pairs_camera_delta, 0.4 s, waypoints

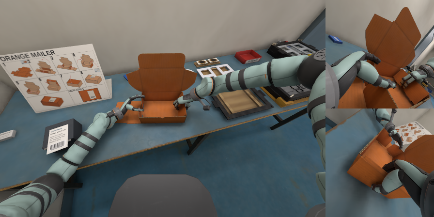R 104 1 631, 1 54 84, -99 -12 9, 24, tips 13 22 103, 18 57 104, 4 60 104. L -107 -24 594, 99 3 10, 2 88 -48, 70, tips 20 0 105, 18 -82 105, 9 -83 105. Base. Head 0 46. Camera 554, 0 -56 -83

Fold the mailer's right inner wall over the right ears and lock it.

R: position x=+2 y=+1 z=+4 rotation rx=-0.3 ry=-0.1 rz=+0.2 grip=-19 thumb thumb_x=+1 thumb_y=+19 thumb_z=-5 index index_x=-1 index_y=-11 index_z=-3 middle middle_x=+0 middle_y=-10 middle_z=-2 | L: position x=+0 y=+4 z=+6 rotation rx=-0.8 ry=+0.1 rz=-0.1 grip=+3 thumb thumb_x=-7 thumb_y=+3 thumb_z=-1 index index_x=+0 index_y=+0 index_z=+0 middle middle_x=-5 middle_y=+1 middle_z=+0 | base forward=+0 left=+0 turn_left=+0.0
